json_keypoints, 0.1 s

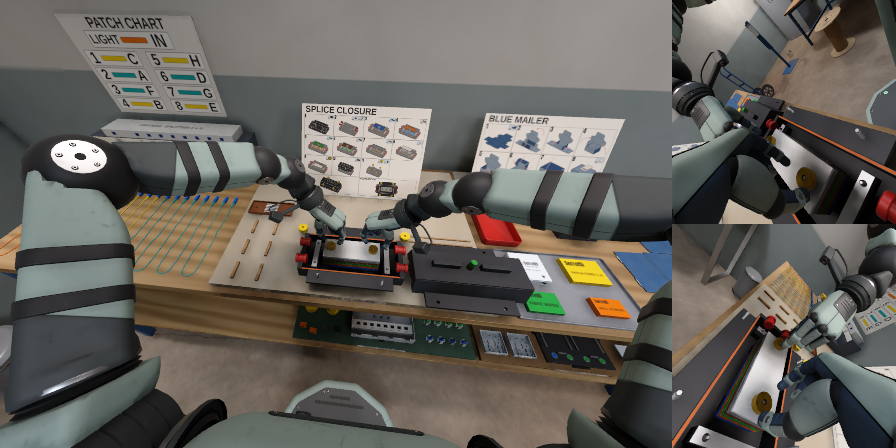R 480 -56 118, -1 0 -100, 30 95 0, 19, tips 12 17 105, 13 61 105, 6 37 62, -8 34 55. L 482 57 118, 1 -1 -100, 24 97 0, 19, tips 13 -17 104, 12 -62 106, 5 -37 62, -8 -34 55. Base. Head 6 49. Camera 133 8 582, 65 7 -75, 10 -99 0
{"right": {"points": [481.1, -55.9, 237.7, 474.5, -74.2, 117.8, 486.3, -37.2, 117.7], "thumb": [12.5, 17.4, 104.8], "index": [12.9, 61.1, 105.3], "middle": [5.5, 36.5, 62.2], "ring": [-8.1, 34.2, 55.0]}, "left": {"points": [480.5, 57.1, 237.7, 486.4, 75.5, 117.6, 476.8, 37.5, 117.7], "thumb": [12.5, -17.4, 104.2], "index": [12.4, -61.7, 105.7], "middle": [5.4, -36.8, 62.3], "ring": [-8.2, -33.7, 55.1]}, "base": [0.0, 0.0, 0.000], "head": [0.103, 0.851]}

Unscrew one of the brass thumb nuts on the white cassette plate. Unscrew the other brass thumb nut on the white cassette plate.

{"right": {"points": [481.0, -55.4, 237.7, 474.5, -74.0, 117.7, 486.1, -37.0, 117.6], "thumb": [12.7, 17.7, 104.8], "index": [12.8, 60.5, 105.3], "middle": [4.7, 36.2, 61.8], "ring": [-8.2, 35.0, 54.5]}, "left": {"points": [479.4, 55.8, 236.9, 486.0, 74.1, 116.9, 474.7, 36.6, 116.9], "thumb": [12.7, -17.2, 104.2], "index": [12.4, -61.2, 105.6], "middle": [5.4, -36.0, 62.7], "ring": [-8.2, -33.7, 55.2]}, "base": [-0.1, -0.2, 0.000]}
